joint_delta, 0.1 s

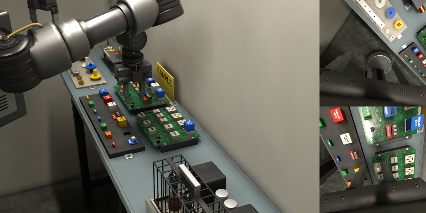R joints 103 22 -116 99 -67 8 -73, 532 -183 938, 0 0 -100, 86 -52 0, 40. L joints 122 28 -123 92 -72 27 151, 565 267 1086, 0 0 -100, 0 -100 0, 110. Torso joints 757. Base. Camera -451 -1056 1619, 69 54 -48, 61 -79 -2

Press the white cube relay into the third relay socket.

R493424511477505507556500 L502500500500499501500500 T499 B500500500
